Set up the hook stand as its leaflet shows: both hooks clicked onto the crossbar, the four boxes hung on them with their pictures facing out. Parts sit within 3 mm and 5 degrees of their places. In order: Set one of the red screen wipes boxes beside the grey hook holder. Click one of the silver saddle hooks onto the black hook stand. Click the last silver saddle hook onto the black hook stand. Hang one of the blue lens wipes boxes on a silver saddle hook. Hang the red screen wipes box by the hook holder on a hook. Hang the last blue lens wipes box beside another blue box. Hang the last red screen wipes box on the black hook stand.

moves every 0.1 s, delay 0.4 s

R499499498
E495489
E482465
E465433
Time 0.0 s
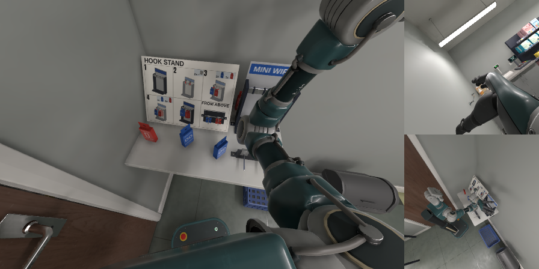C555 R603500323578499563557460428096t515488623i521606624m504606625r487607622l472604602e541594316 E489555

E453411
E452409
E464432
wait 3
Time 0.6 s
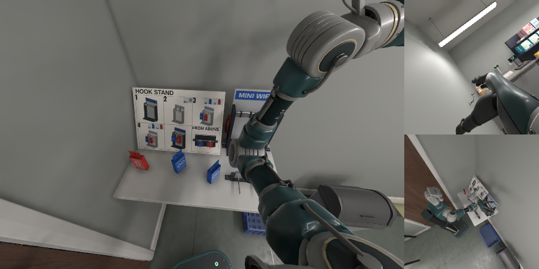C544 R592504331571499571564460435096t515488623i521606624m504606625r487607622l472604602e532598317 E483544

hold
hold
hold
hold
R499498498
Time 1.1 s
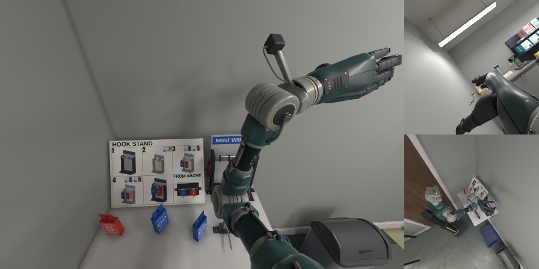C530 R579509340562499579572460443096t515488623i521606624m504606625r487607622l472604602e521603319 E476530

R498495499501500497500
R497488500502500494500
R495480501502499489500e518501502
R492472501503499485500e525500504
R489467501504499481500e531500503
R484463502505498478500e535499503
R478459503505498475500e541497502
R473458504504497471500e546495501
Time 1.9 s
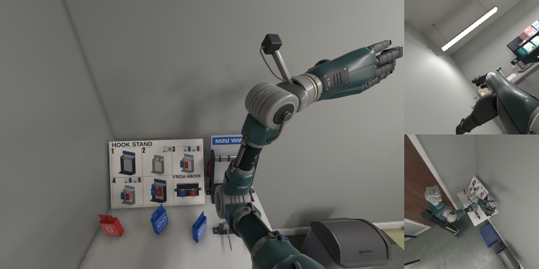C530 R578505340561493579569455443096t515488623i521606624m504606625r487607622l472604602e524603320 E476530

R467459505504496468500e551493498
R461463506503496466500e554492495
R455469508502495465500e556488492
R451476510501494464500e558486488
R450485511500493464500e559483484
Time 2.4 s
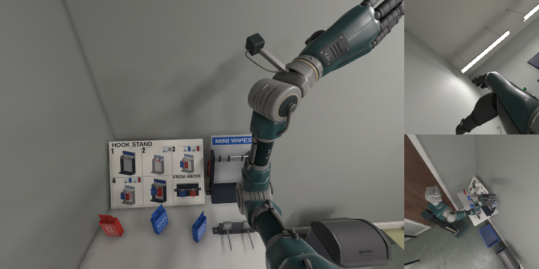C530 R569485343550465579549436441096t515488623i521606624m504606625r487607622l472604602e542601321 E476530

R451494512498492464500
R454503513496492465500
R458510513494491466500
R464517512493491468500
R471522511492491470500
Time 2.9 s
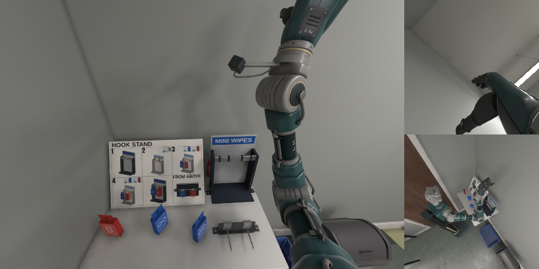C530 R546470348515443581509420441096t515488623i521606624m504606625r487607622l472604602e569594318 E476530

R478525509491491473500
R484525507490492476500
R490525504490493479500
R495523502491493482500
R498520501491494485500
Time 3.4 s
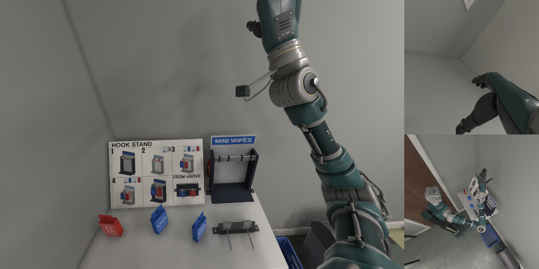C530 R525477356473454585471420448096t515488623i521606624m504606625r487607622l472604602e594580305 E476530

R500516500492495488500e515477476
R501513498493496490500e513478477
R501510497494496492500e509482482
R502507497496497494500e507486486
R501503498497499496500e504492491
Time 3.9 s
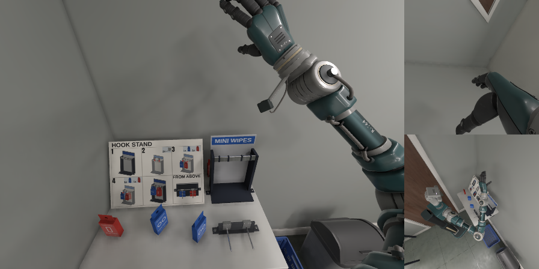C530 R520490359451481585450426455096t515488623i521606624m504606625r487607622l472604602e608566291 E476530

R500500498
hold
hold
hold
hold
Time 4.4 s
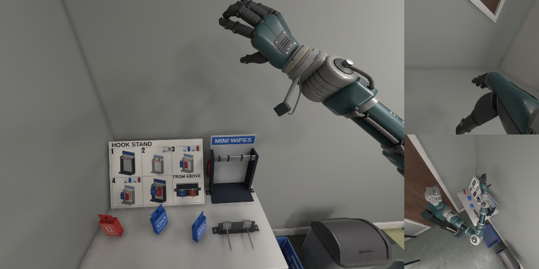C530 R522496358445495583443429459096t515488623i521606624m504606625r487607622l472604602e613558282 E476530

R498498499
hold
R497500499502499499500
R496501498505499496500
R493504497508500493500
R490508496512500489500
R487511495515499486500
R485514495519499483500e495508510
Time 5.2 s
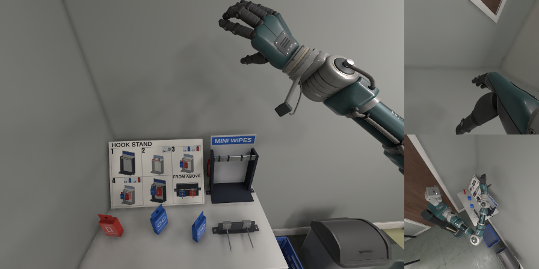C530 R521497358445495583442430458096t515488623i521606624m504606625r487607622l472604602e613558282 E476530

R482517495522498480500e494507511
R479521494525497477500
R477525494527496475500
R475529494529496473500
R475530495531495471500e489502519
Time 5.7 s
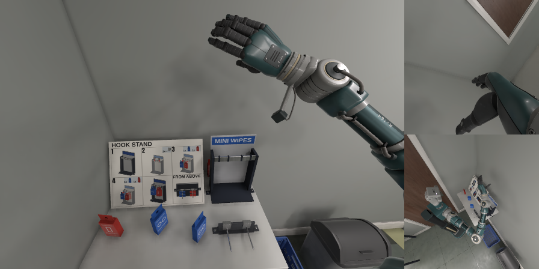C530 R516502356442487581430457443096t515488623i521606624m504606625r487607622l472604602e611561286 E476530

R476532495532493469500
R479532495532492468500
R482534498531491468500
R486532501530491467500
R491530502528490467500
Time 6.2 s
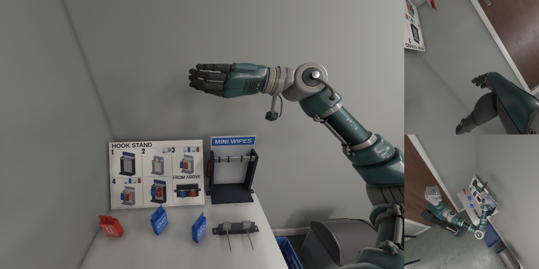C530 R504517353429480567430524433096t515488623i521606624m504606625r487607622l472604602e605567295 E476530

R496525503526491468500
R500522504523492470500
R504517505520493472500
R506513505517494475500
R508509505514495479500
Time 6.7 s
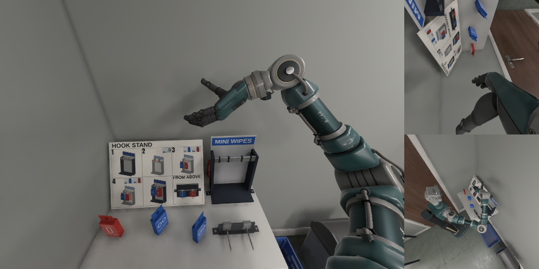C530 R497534353411495545472585455096t515488623i521606624m504606625r487607622l472604602e595567306 E476530

R508507504510497483500
R506504503507498487500e510474489
R503502501504499492500e528442467
hold
R503499499
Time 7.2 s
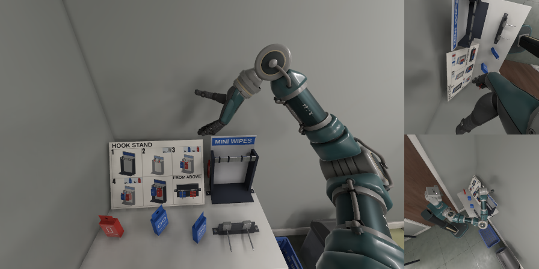C530 R500542356410521537516597484096t515488623i521606624m504606625r487607622l472604602e589563313 E476530

R503500500500501500500
hold
hold
R499499498
hold
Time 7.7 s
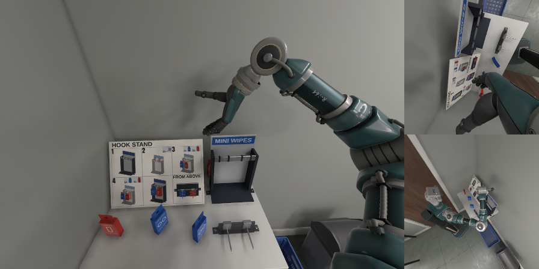C530 R501542357411527537525596489096t515488623i521606624m504606625r487607622l472604602e594547306 E476530

R499498497
R499498496
hold
hold
hold
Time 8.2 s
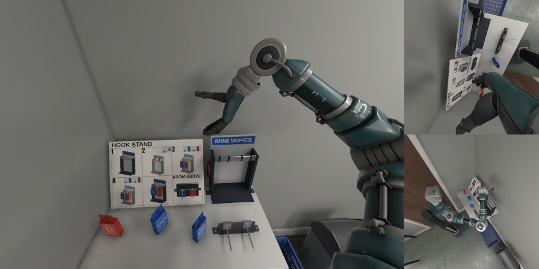C530 R501543357412528538525596489096t515488623i521606624m504606625r487607622l472604602e595547305 E476530

Rt512495498i501507497m500509499r499507498l498504498
Rt518485493i502508497m500518495r498517493l496505496
Rt515481490i503507497m500518494r497517492l495504497
Rt512486491i502507497m500514495r497516491l496505497
Rt514493493i501507496m500509497r498515489
Rt515498495i501507496m500507497r498515488l498505496
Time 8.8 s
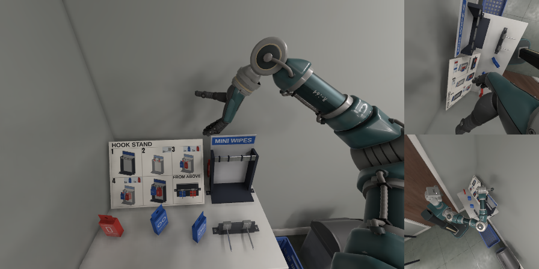C530 R501543356412528538525596489096t518487623i521607624m504609625r487609621l471605602e595546305 E476530

Rt513499496i501507496m500505498r499512489l498505496
Rt512500496r499508493
Rt513501495i500507496r500504496l498505496
Rt516501493i500506495r500502498l499505496
Rt514502494i501506495l499504496
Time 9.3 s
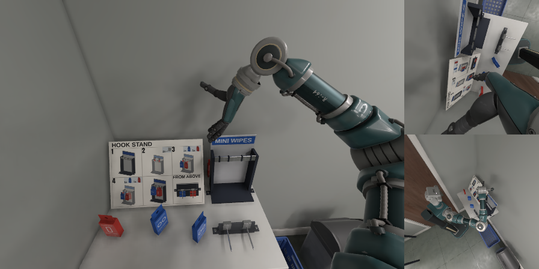C530 R501543356412528538525596489096t544468611i524617619m504632618r483637605l467610599e595546305 E476530

Rt512502494i501506495l499504496
Rt515503491i501506495l498504496
Rt514503491i500506495
Rt513503491i500506495l498504495
R499500499t513504490i501506495l499504495
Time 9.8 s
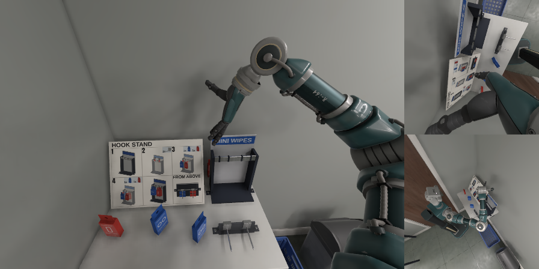C530 R501543356412528538525596489096t567470602i525625615m504635617r483645597l465616594e595546305 E476530

Rt513504488i501506495l499504495
Rt513503486i501506495
Rt512504484i500506495l499504495
Rt511503484i500506495l498504495
Rt508501484i501506494
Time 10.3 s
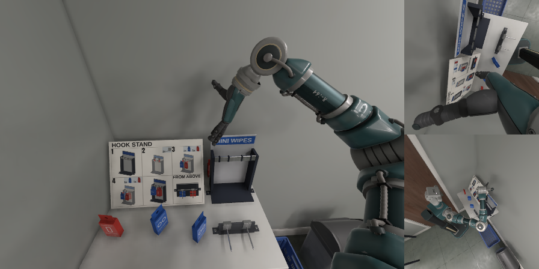C530 R501543356412528538525596489096t589476590i525629611m504635617r483645597l463620590e595546305 E476530

Rt505504492i501505495l499502497
Rt504525503i501505494m500503498
Rt496567509i500505494m500509494
Rt471594507i500505494m501514489l499500499
Rt448585504i500504495m501511491
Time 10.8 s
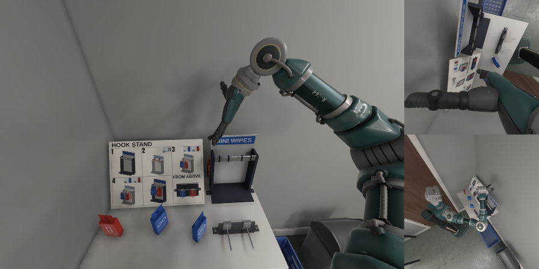C530 R501543357412528538525596489096t609488568i526637605m504635617r483645597l461625584e595546305 E476530

Rt453551502i501503496m500508493
Rt468522500m500505495l499501498
Rt486507501i501503496l499502497
Rt492504500i500503496
Rt530482495m500487512
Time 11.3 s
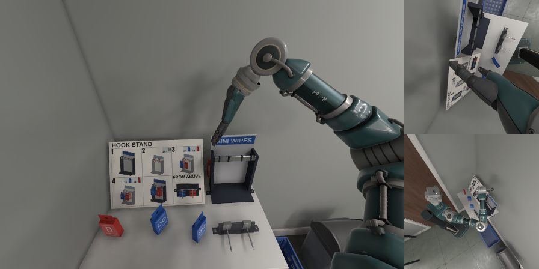C530 R501543357412528538525596489049t589581574i526642599m504648607r483645597l461623586e595546305 E476530

Rt530482495m499485513
Rt526483495m499485512
Rt520482493m500484510
Rt518482493m500486508
Rt518479492m500489505
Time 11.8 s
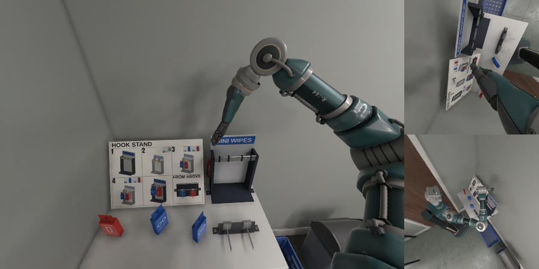C530 R501543357412528538525596489031t565600574i527642599m504650605r483645597l461622587e595546305 E476530

Rt515477491m500493502
Rt514476490m500495501
Rt511476490m500495501
Rt508478490m500496500
Rt506475488
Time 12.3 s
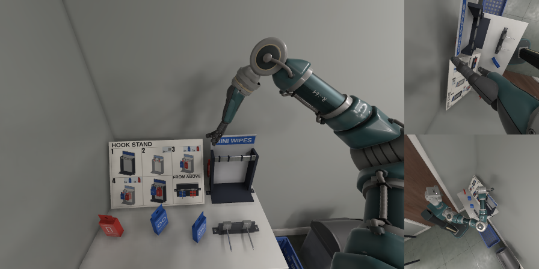C530 R501543357412528538525596489049t604569564i526642599m504625623r483645597l461622587e595546305 E476530

Rt504473487
Rt502474487
R500499499
R502501505499505500500
R506502513497510499500
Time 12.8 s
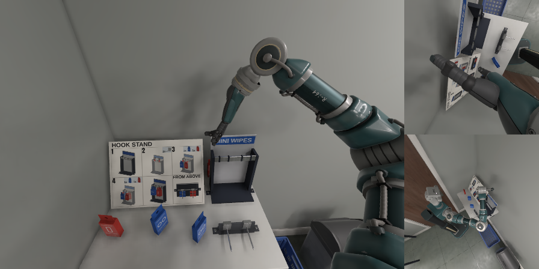C530 R501543357412528538525596489082t621532548i526642599m504617624r483645597l461622587e595546305 E476530

R509504523496517498500
R512505530495521498500
R512506533494524498500
R513506534494525498500
R513505534494525498500
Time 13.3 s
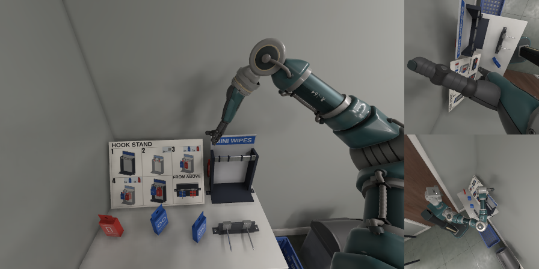C530 R502543360414529543525596486096t623508535i526642599m504617623r483645597l460622586e594546306 E476530

R513506534494525497500
R513506535494525497500
R512506535494525498500
R512505536494525498500e475487512
R512506535494524498500e473487512
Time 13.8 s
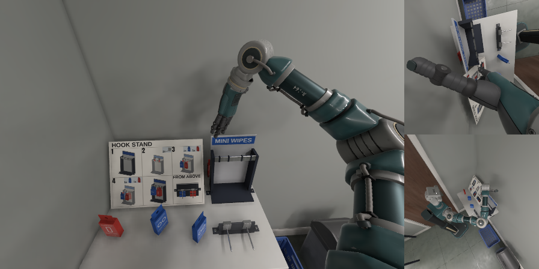C530 R510547377438538569519592467096t623507535i526642599m504617623r483645597l460622586e588543310 E476530

R511511533495523498500e472493514
R509518529495520498500
R504527520496514498500
R500533511498507499500
R497537504499502500500
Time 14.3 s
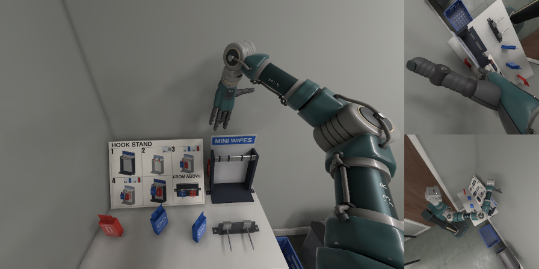C530 R518550397473549583505587451096t623507535i526642599m504617623r483645597l460622586e576538316 E476530

R497538501499500500500
R496538501499500500500
R495539501499500500500
R495538501499500500500
R495539500
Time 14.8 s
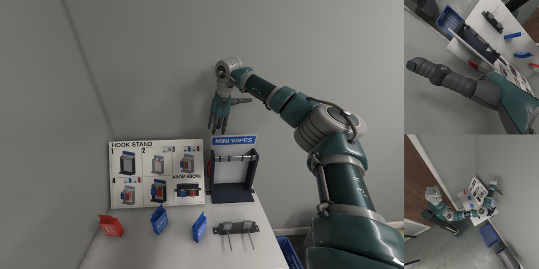C530 R521565407491554583496583445096t623507535i526642599m504617623r483645597l460623586e570541320 E476530

R496538500499499500500
R496537500498500500500
R496531500e496508503
R496524500499500500500e497507502
R498512499e498503501
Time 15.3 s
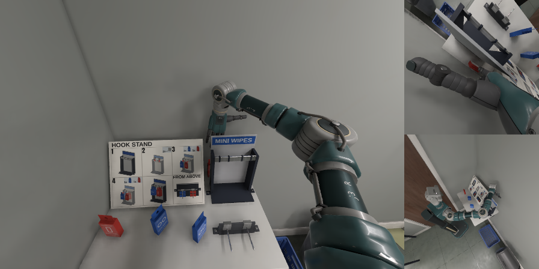C530 R519585408492556583496583444096t623507535i526642599m504617623r483645597l460623586e571549322 E476530

Re499504501
hold
hold
hold
R498505501
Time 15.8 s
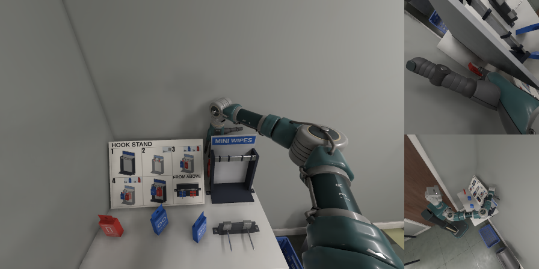C530 R517599409492558581496581442096t623507535i526642599m504617623r483645597l460623585e570553323 E476530

R497510504500500499500
R497513505
R498512503500500499500
R499512501
R500512500m500499501
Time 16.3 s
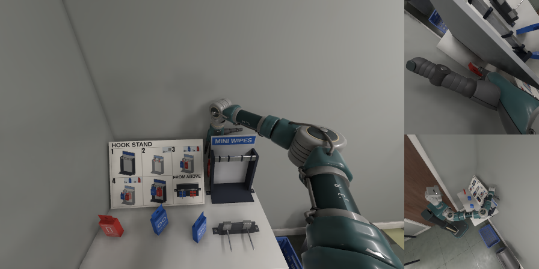C530 R517601409492558581496581442096t623507535i526642599m504617623r483645597l460623585e570554323 E476530

R500511500m501497502
R500509500m501496502
R499506499m501494502
Rm500493502
Rm500493502
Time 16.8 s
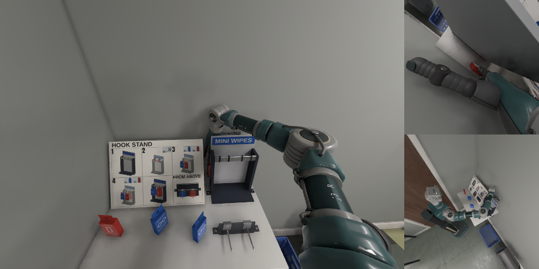C530 R517607411492558581497581441096t623507535i526642599m504618623r483645597l460623585e567557324 E476530

Rm499493502
Rm498494502
Rm500513495
Rm501517492
Rm502517492
Rm501513493
R500499498m501511494
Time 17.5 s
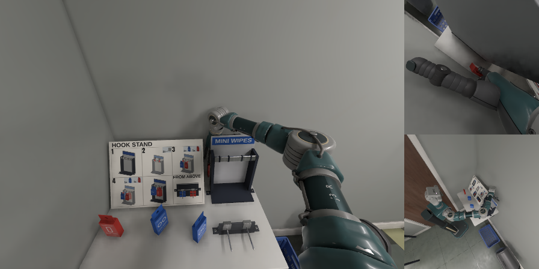C530 R517610411492559581497581441096t623507535i526642599m504616624r483645597l460623585e567558325 E476530

Rm501511494
Rm501510494
Rm501509494
Rr499497503
Rm500506495
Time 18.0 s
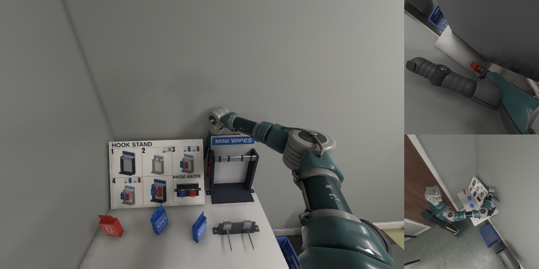C530 R517609411492558581497581441096t623507535i527644596m505632618r483647595l460623585e567558324 E476530

Rm500504496
Rm500503497
Rm500503497r500498503
hold
R500496499m501505497
R500493499m501507496
R499490499m501507497
R499491498
R499494498m500501500
Rm499496502
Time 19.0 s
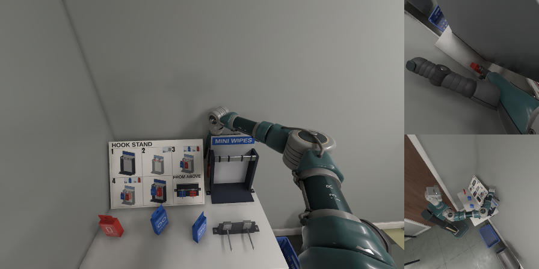C530 R517609411492558581497581441096t623507535i527644596m505632618r482647595l460623585e567558324 E476530

hold
hold
hold
R499495499500500501500
R498491500500499503500m500499500
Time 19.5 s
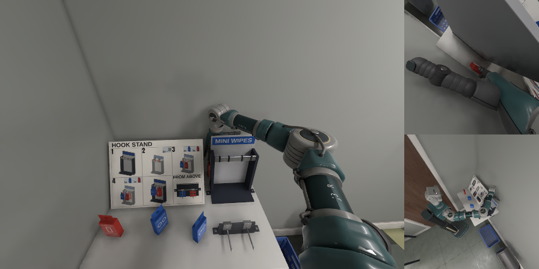C530 R517606411492558581497581442096t623507535i527643598m505635617r482645597l460623585e568557324 E476530

R494492500499500506500
R490497499498501509500
R487504498498502511500
R487507497498502512500
R491511494497502508500
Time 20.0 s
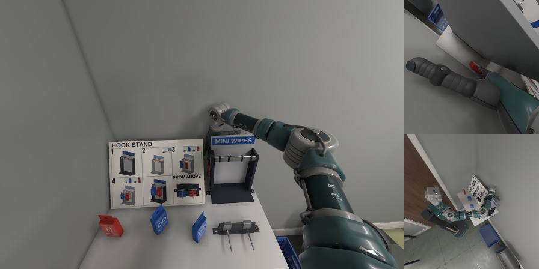C530 R516604412490558581495581442096t623507535i527643598m504633617r482645597l460623585e568556324 E476530

R495512493496502503500
R496516493497501498500
R496519495498501496500
R496519497499501495500
R497518499500500495500
